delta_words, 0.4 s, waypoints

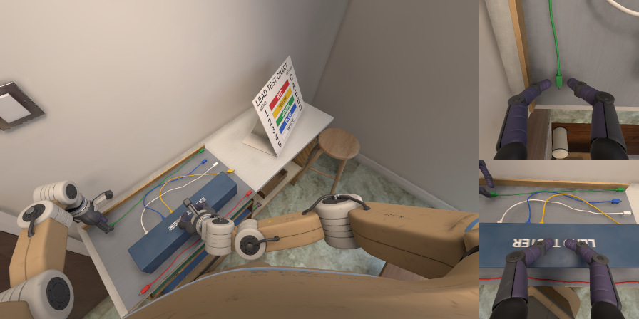R -166 629 242, -51 69 51, 71 1 70, 17, tips 0 -17 145, 0 17 146. L -473 695 222, 0 100 0, 76 0 -66, 25, tips 0 21 146, 0 -20 147. Base. Camera 737, 0 81 59, 100 0 0

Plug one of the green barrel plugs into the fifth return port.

R right 3 down 9 tipright 1 open 10t500496501i500504502 L left 1 down 18 ccw 1 open 1t500500500i500500500 B500500500
